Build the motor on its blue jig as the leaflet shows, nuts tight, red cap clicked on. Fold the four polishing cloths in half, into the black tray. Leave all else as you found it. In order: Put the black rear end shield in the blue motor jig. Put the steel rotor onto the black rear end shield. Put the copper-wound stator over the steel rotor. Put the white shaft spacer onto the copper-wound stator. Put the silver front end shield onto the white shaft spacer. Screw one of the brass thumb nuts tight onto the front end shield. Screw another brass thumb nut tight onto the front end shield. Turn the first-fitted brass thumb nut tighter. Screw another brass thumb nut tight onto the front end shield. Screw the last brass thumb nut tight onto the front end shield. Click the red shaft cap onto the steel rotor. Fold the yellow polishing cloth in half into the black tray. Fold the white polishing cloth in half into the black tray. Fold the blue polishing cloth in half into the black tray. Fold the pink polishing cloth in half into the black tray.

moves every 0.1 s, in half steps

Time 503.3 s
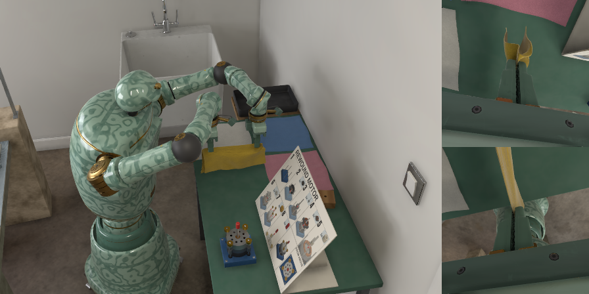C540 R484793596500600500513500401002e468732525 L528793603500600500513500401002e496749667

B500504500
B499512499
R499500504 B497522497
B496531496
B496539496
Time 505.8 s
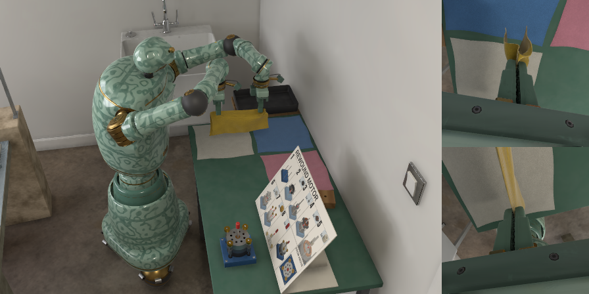C540 R491794658500600500508500400002e471732588 L535793662500600500508500400002e507749727

B499507499
B499508499
B499508499
B499509499
B499510499
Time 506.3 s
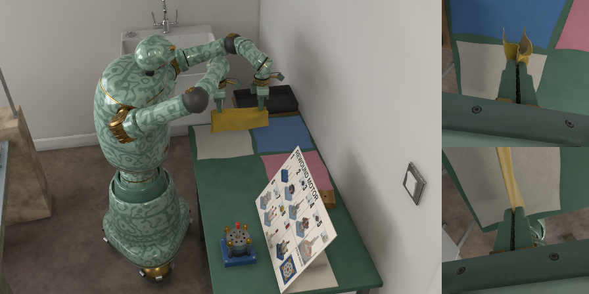C540 R491794662500600500508500400002e472732592 L536794666500600500508500400002e507749731

B499510499
B499510499
B499511499
B499511499
B498511499
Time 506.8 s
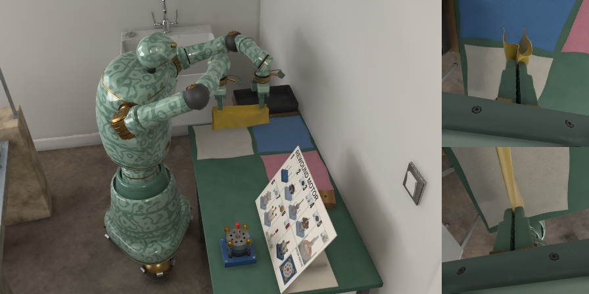C540 R492794667500600500508500400002e472732597 L537794671500600500507500400002e509749736

B498511499
B499511499
B499510499
B499510499
B499510499
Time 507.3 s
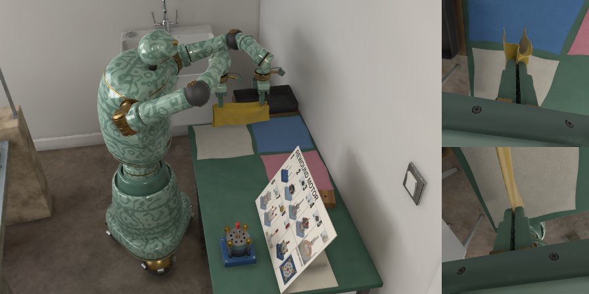C540 R493794672500600500507500400002e473732602 L538793676500600500507500400002e509749742

B499509499
B499509499
B499509499
B499508499
B499507499
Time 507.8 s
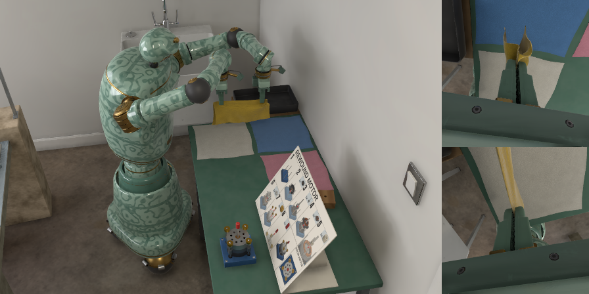C540 R494794677500600500507500400002e473732607 L538794681500600500507500400002e510749746

B499506499
B499505500
B500505500
B500504500
B500503499
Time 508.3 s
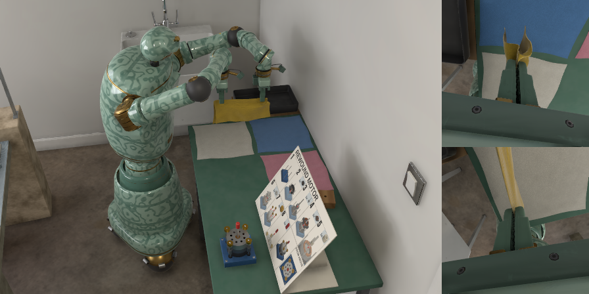C540 R494794679500600500507500400002e473732610 L539794683500600500507500400002e511749749

hold
B500501500
hold
hold
hold
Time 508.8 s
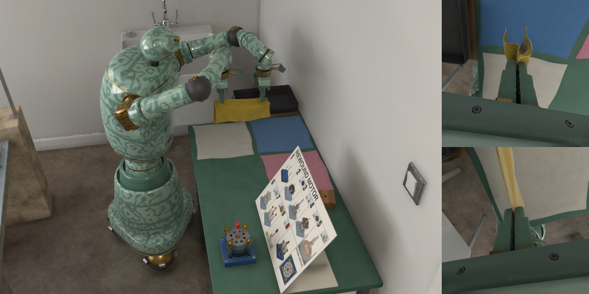C540 R494794679500600500507500400002e473732610 L539793683500600500507500400002e511749749

hold
hold
hold
hold
hold
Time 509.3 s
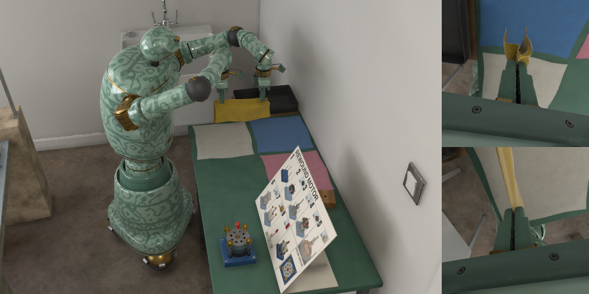C540 R494794679500600500507500400002e473732610 L539793683500600500507500400002e511749749

hold
hold
hold
hold
hold
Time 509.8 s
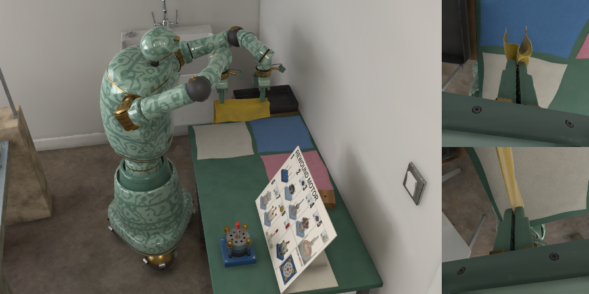C540 R494794679500600500507500400002e473732610 L539793683500600500507500400002e511749749

hold
hold
hold
hold
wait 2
B498503500
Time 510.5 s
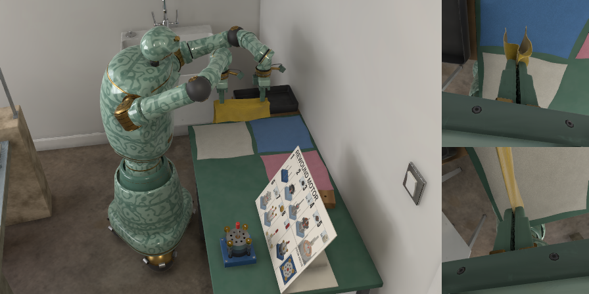C540 R494794679500600500507500400002e473732610 L539793683500600500507500400002e511749749

B493511499
B487520497
B484526497
B484525497
B489518498
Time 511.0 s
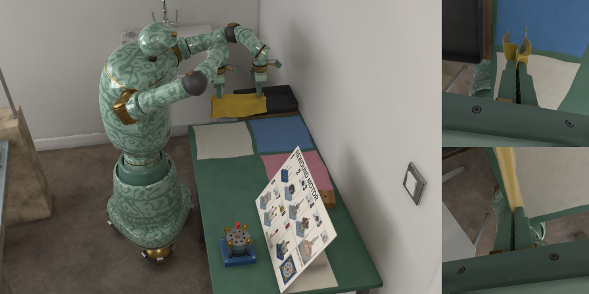C540 R490793690500600500506500400002e469732621 L535793694500600499506499400002e508749760

B495509499
B499511499
B499522497
B498534496
B497539496
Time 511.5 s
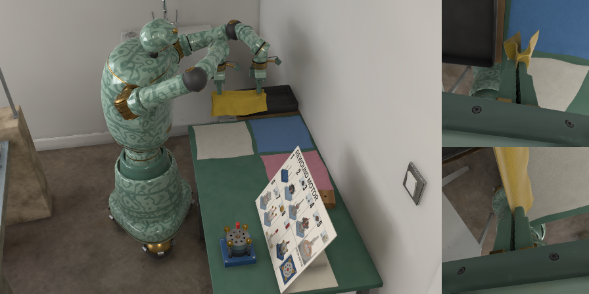C540 R492794699500600501505501400002e470732630 L536794702500600500505500400002e510749769

B498537496
B498526497
B499511499
hold
hold
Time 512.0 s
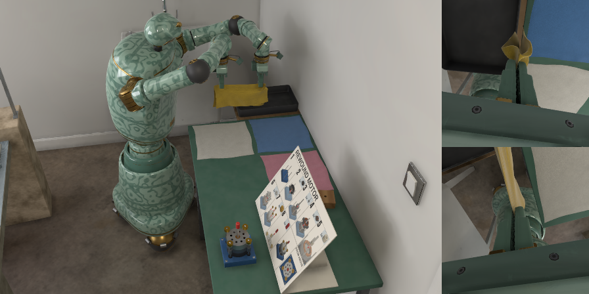C540 R494794710500600500504500400002e472732641 L539793713500600500504500400002e513749779

hold
hold
hold
hold
hold
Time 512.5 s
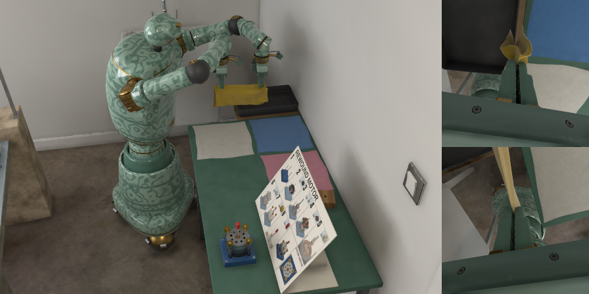C540 R494794710500600500504500400002e472732641 L539793712500600500504500400002e513749779

hold
hold
hold
hold
hold
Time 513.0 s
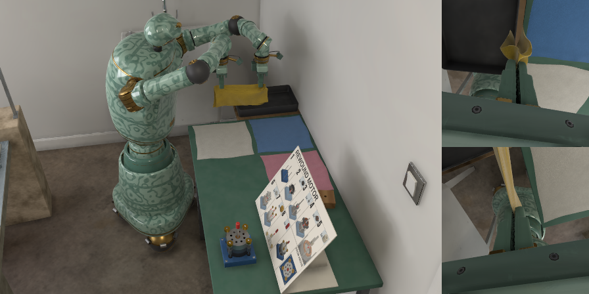C540 R494794710500600500504500400002e472732641 L539793712500600500504500400002e513749779

hold
hold
hold
hold
hold
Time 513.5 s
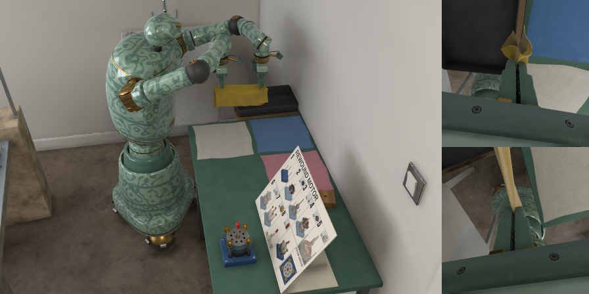C540 R494794710500600500504500400002e472732641 L539793712500600500504500400002e513749779

hold
hold
hold
hold
hold
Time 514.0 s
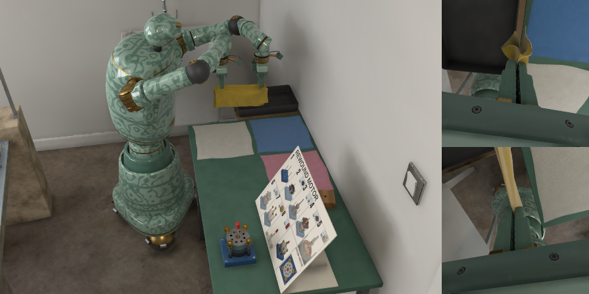C540 R494794710500600500504500400002e472732641 L539793712500600500504500400002e513749779

hold
hold
hold
hold
hold
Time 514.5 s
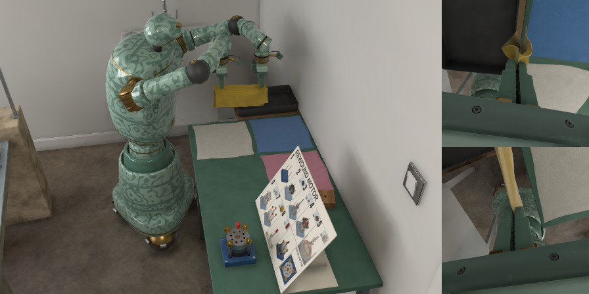C540 R494794710500600500504500400002e472732641 L539793712500600500504500400002e513749779

hold
hold
hold
hold
hold
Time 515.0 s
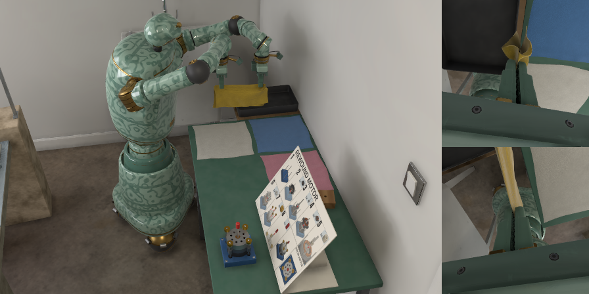C540 R494794710500600500504500400002e472732641 L539793712500600500504500400002e513749779

hold
hold
hold
R506498509502500498500 L506498509502500498500
R517498517507500497500 L516498521507498497500
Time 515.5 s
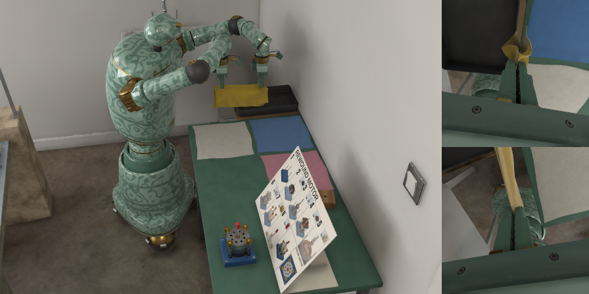C540 R494793710500600501504501400002e472732641 L539793713500600500504500400002e513749779

R527500527511498498500 L526498533511498496500
R534500535513498496500 L533500539513498496500
R536500537515498495500 L535500541515498495500
R536498537515498495500 L535498543515498495500
R536498537515498495500 L535498543513498494500
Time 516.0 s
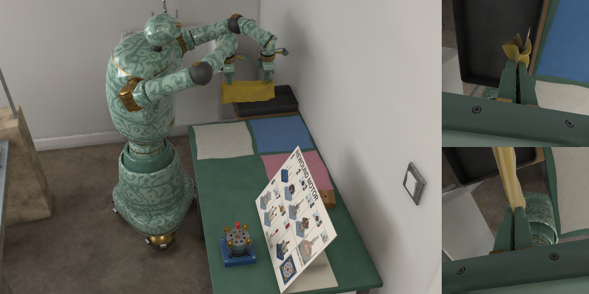C540 R503794719503599512506512401002e474737645 L548793723503599512506512401002e512747780

R535498539515498495500 L537498543513498494500
R536498537515498495500 L537498543515498495500
R536498537515498495500 L535498543515498495500
R536498537515498495500 L535498541515498495500
R536498537515498495500 L535496541515498495500
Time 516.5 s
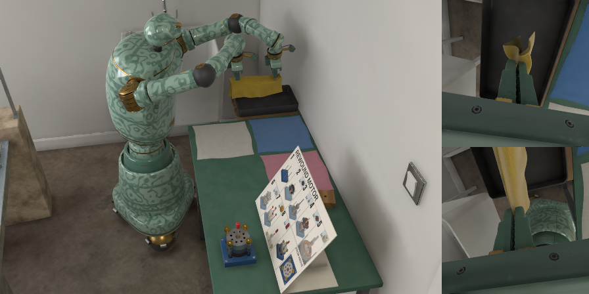C540 R514793729507597525509525403002e477742650 L558793735507597525509524403002e512747780

R536498537515498495500 L535498543515498495500
R536498537515498495500 L535498543513500494500
R531500538515498495500 L533500543513500494500
R528506538515500497500 L529502542515498495500e505514497
R518516536515500497500 L519514540515498495500
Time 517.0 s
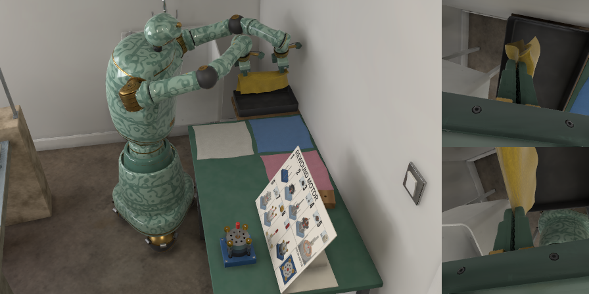C540 R522794738510593536512535407002e479748656 L566793745510593536511535407002e513749779

R507524538514500499500 L511526539515500497500
R501530537513502498500 L505532540514502499500
R499530536512502500500 L501532537513502498500
R497526528510500500500 L500528531510500500500
R496518520508500499500 L500518520508500499500
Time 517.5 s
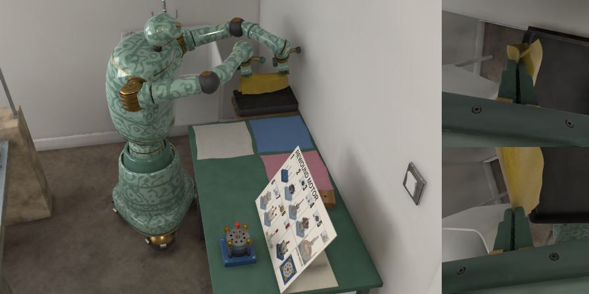C540 R525801748512587547511546412002e480757660 L569801756512587548512546412002e513754783

R496508509 L500508510
hold
hold
hold
hold
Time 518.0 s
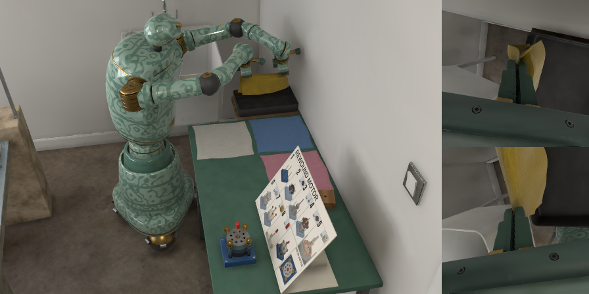C540 R525803749512586549511548413002e480758660 L569803757512586549512548413002e513754783

hold
hold
hold
hold
R496498501
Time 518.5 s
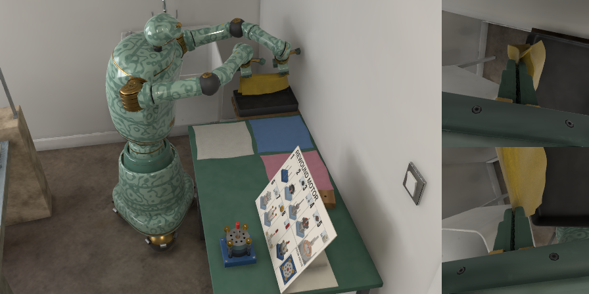C540 R525803749512586549511548413002e480758660 L569803757512586549512548413002e513754783

hold
hold
hold
hold
hold
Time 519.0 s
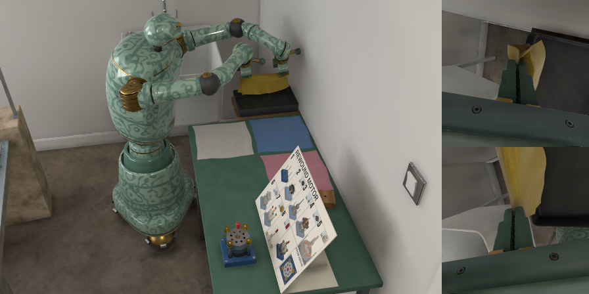C540 R525803749512586549511548413002e480758660 L569803757512586549512548413002e513754783

hold
R494506497 L497504495498500500500
R493514493498498500500 L495512493
R492520488496498499500 L496520489498500500500
R493524484496500501500 L495524485496500499500
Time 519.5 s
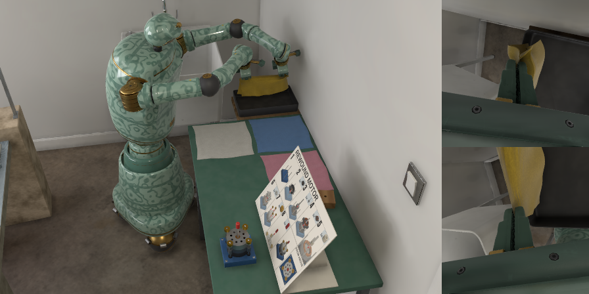C540 R524805748512587548512547412002e480759659 L568805756511587548512547413002e513756783

R493526480496500501500 L495526481494500499500
R496526479496500501500 L498526479
R498524477 L502524476496500499500
R500522476496500501500 L502522476496500499500
R500522476 L502522476496500499500
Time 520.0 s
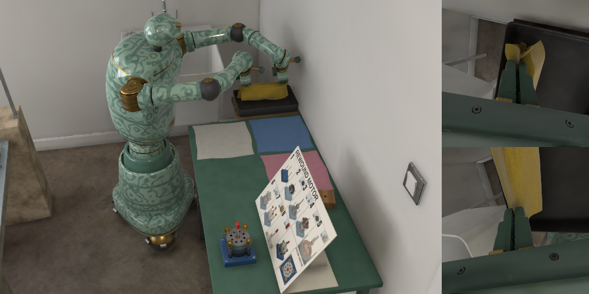C540 R524812742512589545511544411002e481761655 L568812750511589545512544411002e514760780

R500522476496498501500 L502522476496500499500
R500522476 L503522474
R502522476496500501500 L504520476496500499500
R502522476 L502522476496500501500
R500522476496498501500 L502522476496500501500
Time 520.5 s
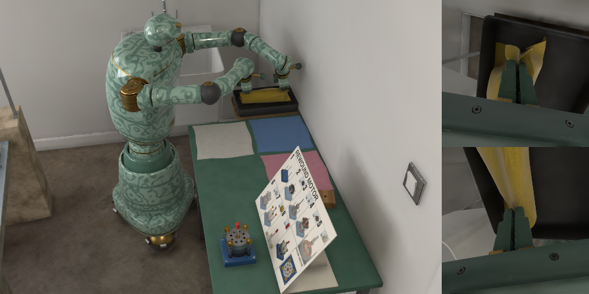C540 R525819735511590542511541409002e481764651 L569819744510590542512541409002e515764774

R500522476 L502522476496500499500
R500522478496500501500 L502522476
R500522476 L502522476496500499500
R502522476496500499500 L502522476
R502522476496498501500 L502522478496500499500
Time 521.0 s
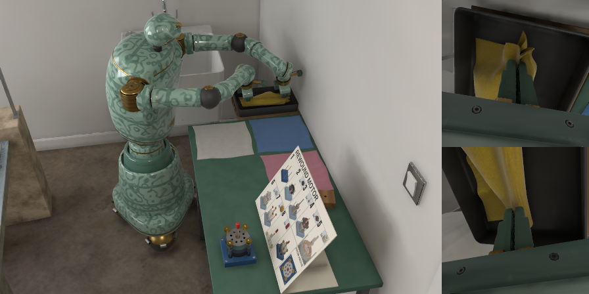C540 R526825729510592539512538408002e481766647 L570825737510591539512538408002e516768769

R500522476 L502522476496500499500
R500522476496500501500 L504522478496500501500
R502524478 L502522478
R501518484496500501500 L501518482496500499500
R500512490 L502512488
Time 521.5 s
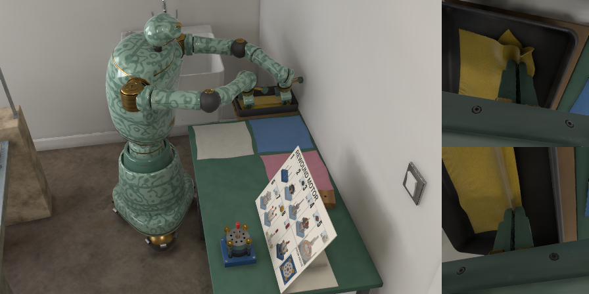C540 R526832723509593536512535407002e481769645 L570831731509593536512535407002e515772763

R499504494 L501506494
hold
hold
hold
hold
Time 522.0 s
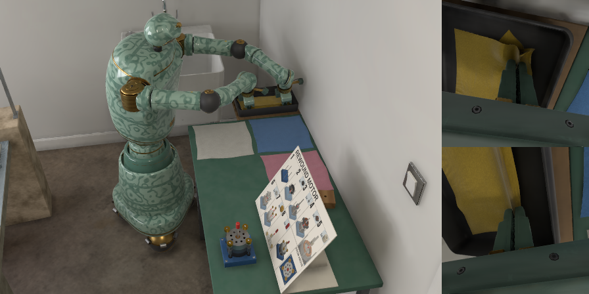C540 R526832722509593535512534407002e481769644 L571832731509593536512534407002e515772762

R498498502500500500510 L500498502500500500510
hold
hold
L498498500
hold
hold
hold
hold
R498500500
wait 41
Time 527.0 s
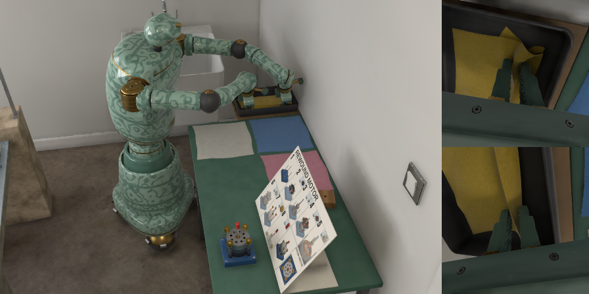C540 R526832722509593535512534407012e481769644 L571832731509593536512534407012e515772762

R500498500500500500510 L500498500500500500510
hold
hold
hold
R498498500 L498498500
R498490498 L496490497
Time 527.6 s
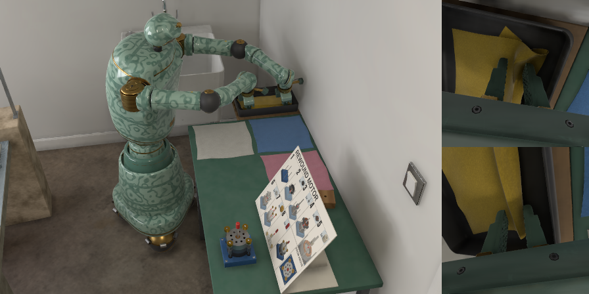C540 R526832722508593535512534407022e481769644 L571832731509593536512534407022e515772762

R497480493498500500500 L497480493498500500500
R496470491496500499500 L498468491496500499500
R496462491496500499500 L496462491496500499500
R493460493494500499500 L493460493494500501500
R491460496492498501509 L491460496492498501509
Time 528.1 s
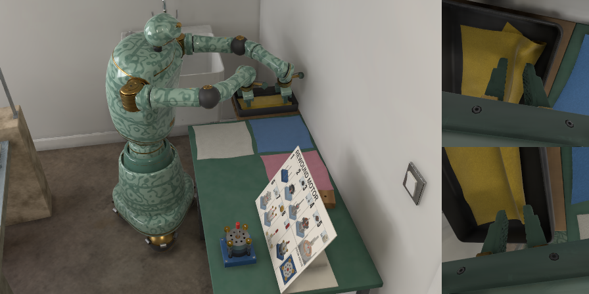C540 R525823720509594532512531406022e480763643 L570823729509595531512530405025e515768763

R490460500490498500500 L490460500490498500500
R489460502488500500508 L489458502490500500508
R487460502488500500500 L487458502490500500500
R487460502487500502508 L489458502488500500508
R490460500489500502500 L489460502487500502500
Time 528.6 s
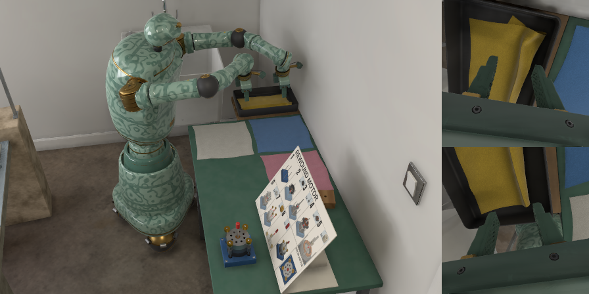C540 R523812720508597521512520403047e479753647 L567812729509597521513520403047e515762771

R492460501490498500508 L489460502489498502508
R492468501492498501500 L490468500492498501500
R492478501494500501500 L494478501
L496488501498500502500
hold
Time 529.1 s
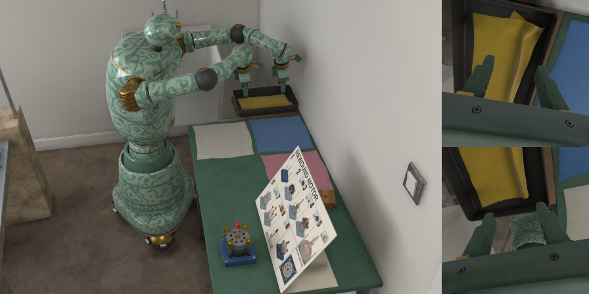C540 R521807721508598516513515402055e478747651 L565806729508598516513515402055e515758775

R500498500
hold
R500500500498500498492 L500500500500500498492
R502508500 L502508500498500498500
R504518501496500497485 L504518501496500497484
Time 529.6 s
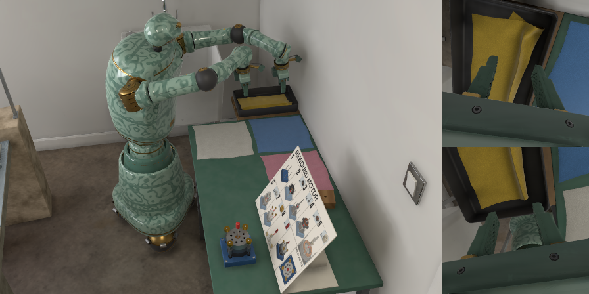C540 R522808721509598515513514402040e478747651 L566808729509598516513514402039e515759776

R508530501495500495500 L508530501495502495500
R512536502495500493492 L510536502493502493493
R512540500495502493500 L510538502493500493500
R512540500493502493496 L510538502493500493496
R512538500493500493500 L510540502493500495500
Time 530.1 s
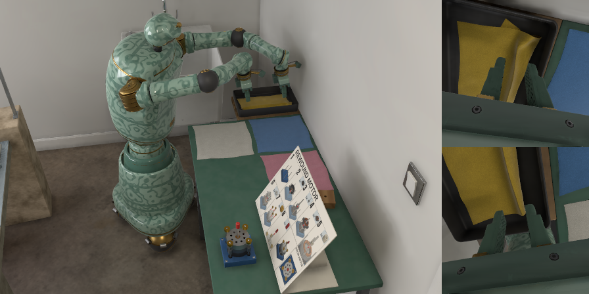C540 R525817721514598510513509401028e479751654 L569817729514598511513509401028e515766779

R510538502495500495500 L509540504495500495500
R506540501497500495500 L508538501497500495500
R504540501 L504540501497502495500
R504540501 L502540500
R504540501 L502538500
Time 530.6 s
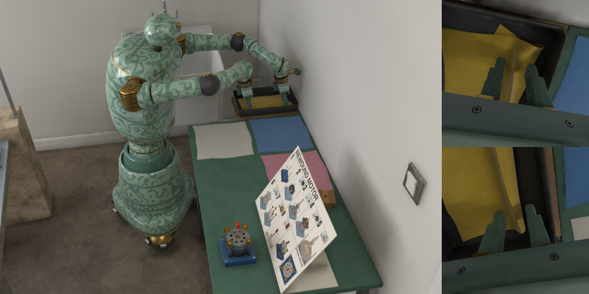C540 R527829721517598508513505401028e480757657 L571829730517598507513505401028e514772781

R500532500 L502530500
R500520500 L500520500
R500508500
hold
R498500500 L498498500
hold
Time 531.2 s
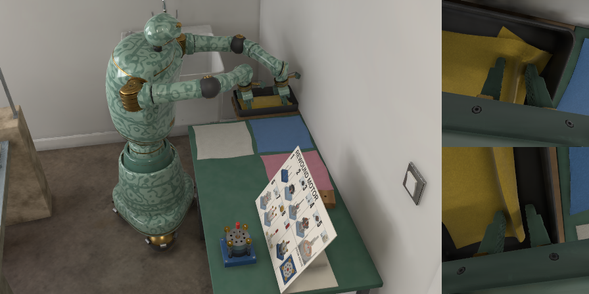C540 R527833721517598508513505401028e481760658 L571833730518598507513505401028e514775781

R498498500498500500492 L500498500500500500492
L500498500
hold
hold
hold
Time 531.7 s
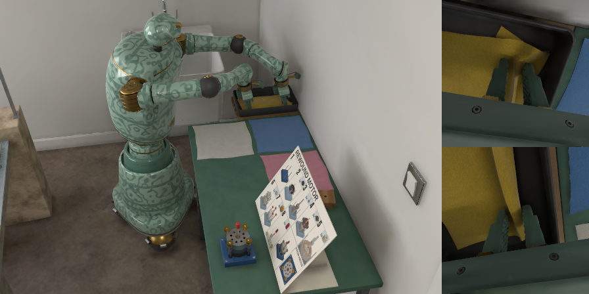C540 R527833721517598507513505401020e481760658 L571833730517598507513505401020e514775781

hold
R500498502500500500490 L498498500500498500493
R500498502500500500490
R498500500500500500503 L498498500500500500500
R498500500
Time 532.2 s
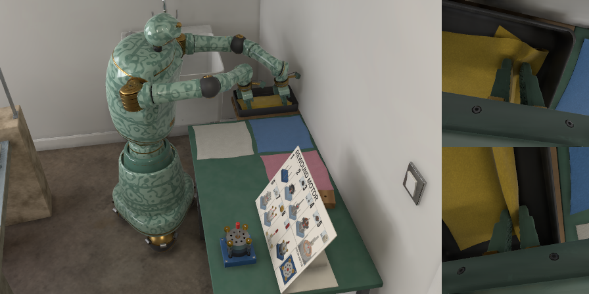C540 R527833721517598507513505401013e481760658 L571833730517598507513505401013e514775781

hold
R498498500500500500495 L500500500500500500495
hold
R500498500
hold
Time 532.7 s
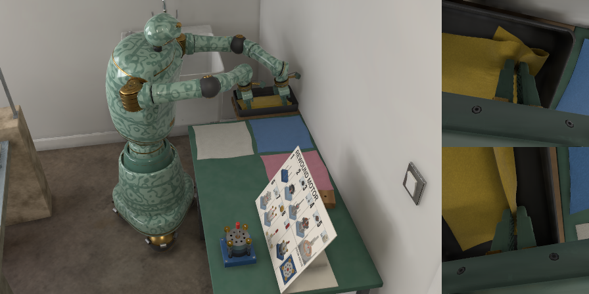C540 R527833721517598507513505401006e481760658 L571833730517598507513505401006e514775781

hold
R498500500500500500495 L498498502500500500495
hold
hold
hold
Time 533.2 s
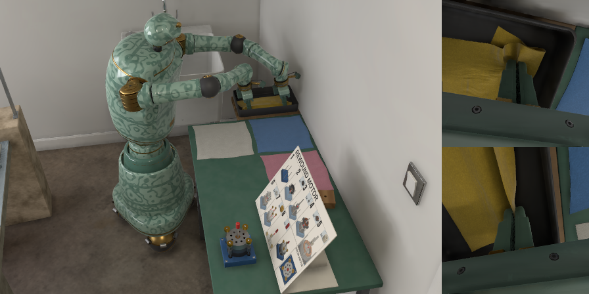C540 R527833721517598507513505401002e481760658 L571833730517598507513505401002e514775781

hold
R499492504502500498500 L499488504502500500500
R498480510506500499500 L498476510506500501500
R497464516508500501500 L497462516508500501500
R496454520510500502500 L497456518510500502500
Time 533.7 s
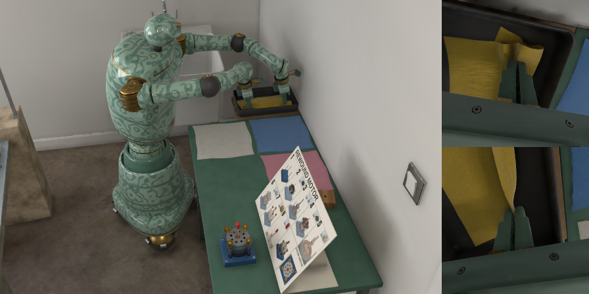C540 R527829723517598511513508401002e480758657 L571828732517598511513508401002e514772781

R496452522512500502500 L496452520512500500500
R496452520512500502500 L496452522514500501500
R496452522512500502500 L496452522512500502500
R496450524514500501500 L496452524512500502500
R495452528514500501500 L495454528514500503500
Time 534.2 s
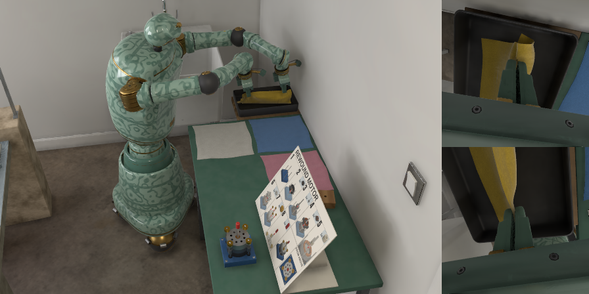C540 R526816729515596521513520403002e480754656 L570816738516597521513519403002e514765781

R494456531516500503500 L495456529516500503500
R496458534516500503500 L494458531518500503500
R496458534516500501500 L494458533516500501500
R493458535516500501500 L494458533516500501500
R493462537516500503500 L493462535516500503500
